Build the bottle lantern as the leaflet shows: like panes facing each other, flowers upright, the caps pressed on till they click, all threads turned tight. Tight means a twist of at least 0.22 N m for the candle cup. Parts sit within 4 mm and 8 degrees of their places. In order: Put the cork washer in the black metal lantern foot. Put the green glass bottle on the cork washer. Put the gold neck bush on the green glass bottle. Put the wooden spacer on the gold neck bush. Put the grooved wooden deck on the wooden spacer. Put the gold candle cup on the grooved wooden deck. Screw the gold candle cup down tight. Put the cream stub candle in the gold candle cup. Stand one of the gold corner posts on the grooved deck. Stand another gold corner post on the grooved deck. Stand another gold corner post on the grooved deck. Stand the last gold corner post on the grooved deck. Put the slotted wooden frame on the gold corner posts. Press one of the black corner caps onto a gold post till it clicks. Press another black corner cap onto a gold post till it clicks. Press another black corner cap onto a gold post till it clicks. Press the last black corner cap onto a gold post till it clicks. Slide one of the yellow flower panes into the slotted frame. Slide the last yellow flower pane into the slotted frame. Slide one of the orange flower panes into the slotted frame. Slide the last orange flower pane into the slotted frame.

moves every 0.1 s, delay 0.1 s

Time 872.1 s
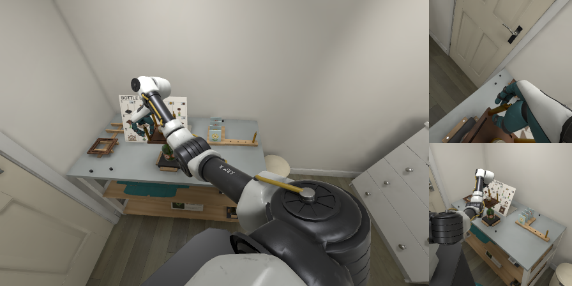C548 R426624373501600499402501479021t515529624i524565625m506565625r490542560l478540555e488594316 E459546

R500489498r500499505l501498503
R500480498t500501500i500499500r500500502
R500469499r500500502l500500502
R500465499
R500465499
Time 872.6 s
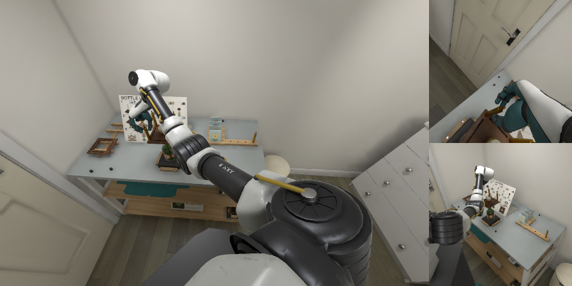C548 R426616373501600499402501479020t515529625i524564625m506565625r490540566l479538558e487592317 E459546

R500471498l500501501
R500481498
R500489498
hold
hold
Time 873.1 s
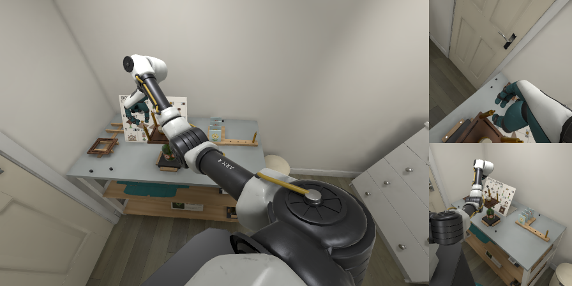C548 R426606373501600499402501479020t515529625i524564625m506565625r490540566l479539559e486587318 E459546

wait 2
R514493503500505500500t500496500i500504500m500504500
R530488508500511500500
R547488514501517500500
R555492516501519500500
R560499517500521500500
